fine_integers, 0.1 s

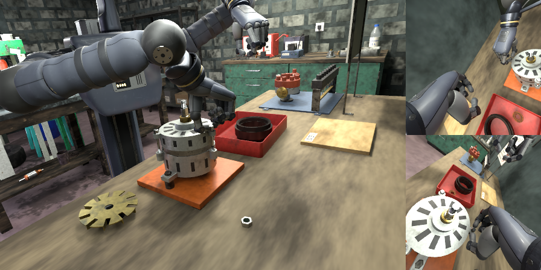R 589 -18 141, 0 1 -100, -9 100 1, 5, tips 17 32 106, 18 62 108, 7 43 74, -10 40 66, -21 39 60. L 515 181 272, 1 0 -100, -97 26 -1, 6, tips 18 -32 106, 18 -62 108, 7 -44 74, -10 -40 66, -21 -39 60. Camera 1002 -344 345, -75 55 -37, 62 78 -9
58853,-1763,14114,1399,-31341,-83,528,1731,3231,10634,1806,6178,10759,654,4340,7425,-951,3993,6577,-2108,3904,5977,51493,18140,27243,-19093,24885,-54,616,1805,-3198,10650,1784,-6249,10787,666,-4380,7382,-988,-4042,6598,-2150,-3897,5976

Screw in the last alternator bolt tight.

58733,-1492,14196,6845,-30727,-16,0,1731,3731,10634,1807,5678,10759,652,4349,7445,-945,4004,6496,-2073,3888,6003,51460,18208,27321,-19089,24886,-74,563,1842,-3186,10652,1784,-6239,10778,664,-4363,7349,-990,-4042,6603,-2110,-3905,5952
